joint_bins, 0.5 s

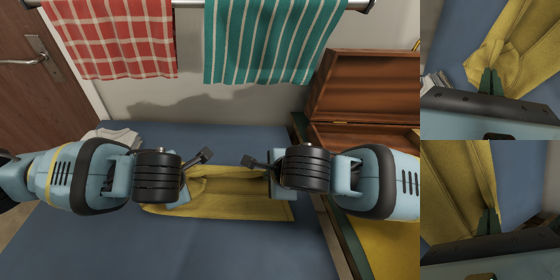R joints 100 41 -82 125 44 -89 -9, 504 -145 810, 50 2 -86, 86 0 50, 3. L joints 101 31 -82 128 43 -102 22, 469 98 828, 52 3 -86, -78 -38 -49, 3. Torso joints 339. Base. Head 3 46. Camera 217 4 1241, 70 4 -72, 5 -100 0

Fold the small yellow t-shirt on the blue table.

127 128 118 133 110 129 136 1 115 131 122 134 103 132 149 3 128 128 128 128 128 128
